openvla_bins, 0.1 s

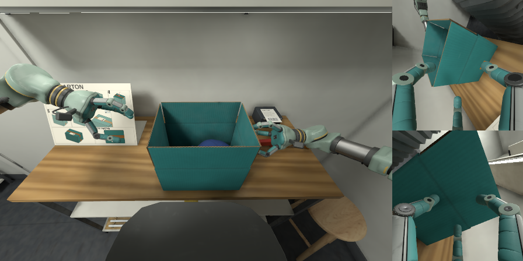R 205 25 525, -100 1 0, -1 -96 27, 80, tips 0 -48 147, 41 24 146, -41 24 146. L -227 -27 448, 84 39 37, -36 92 -17, 96, tips 0 58 147, 48 -28 147, -48 -27 147. Base. Head 0 45. Camera 1366, 0 -71 -71

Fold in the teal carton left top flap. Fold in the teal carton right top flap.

127 128 129 128 128 128 144 128 128 128 128 128 128 128 128 128 137 139 134 123 140 114 158 128 127 128 127 128 128 129 128 128 128 128 128 128 128
